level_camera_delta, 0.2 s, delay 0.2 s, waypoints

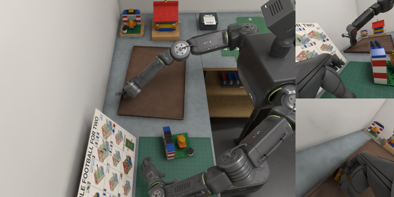R -177 1085 854, -20 98 -3, -17 0 99, 0, tips 15 32 88, 16 46 89, 5 36 61, -8 34 54, -18 33 49. L -10 1028 408, 20 81 55, 66 30 -69, 81, tips 13 10 103, 18 -89 104, 3 -90 105, -11 -90 102, -24 -88 86. Base. Camera 1093, -4 79 61, 100 5 0

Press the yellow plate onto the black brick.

R508501501500499500506t500494503i499507503m500500502r500500502l500500500 L500500500t500500500i500500500 B500499500
